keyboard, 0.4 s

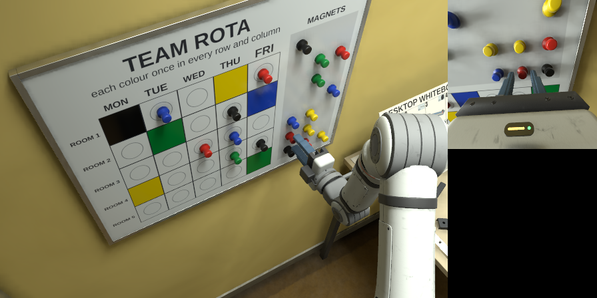R 166 835 685, -45 0 89, -1 100 -1, 35. Camera 1880, -3 78 63, 100 4 0

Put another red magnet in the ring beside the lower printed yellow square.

> a3 w7 x35
